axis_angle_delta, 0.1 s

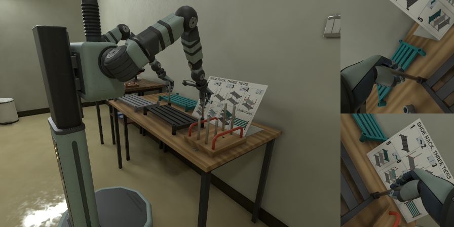R 573 -167 845, 1 0 -100, 98 18 1, 5, tips 13 26 105, 19 42 104, 5 44 103, -9 36 47. L 617 200 854, 2 1 -100, -98 17 -1, 2, tips 11 -30 104, 20 -48 106, 5 -41 103, -8 -36 47. Base. Camera -240 -847 1147, 60 73 -33, 77 -64 1

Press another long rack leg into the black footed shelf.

right position: -0.4 -0.2 -2.1; rotation: -0.26 0.97 0.01 1.0; gripper: 0.0; thumb: 0.0 1.5 -0.4; index: 0.0 -0.1 0.0; middle: 0.0 -0.2 -0.1; ring: 0.0 0.0 0.0
left position: 0.2 0.0 -0.1; gripper: 0.0; thumb: 0.1 -1.0 -0.2; index: -0.2 0.9 -0.3; middle: 0.0 0.1 -0.1; ring: 0.0 0.0 0.0
base: 0.0 0.0 0.0
